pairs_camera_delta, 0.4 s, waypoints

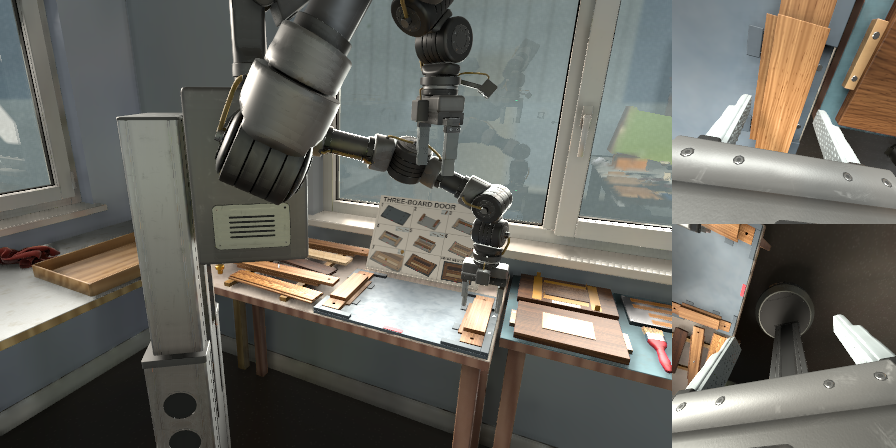R 183 -113 747, -1 95 30, 16 30 -94, 110. L 391 217 1081, -1 95 31, 89 14 -43, 74. Base. Camera 593, 0 -95 -30

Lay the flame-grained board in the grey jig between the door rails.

R: position x=+0 y=+0 z=+0 | L: position x=+0 y=-9 z=-3 rotation rx=+0.2 ry=+0.0 rz=+0.0 | base forward=+0 left=+0 turn_left=+0.0
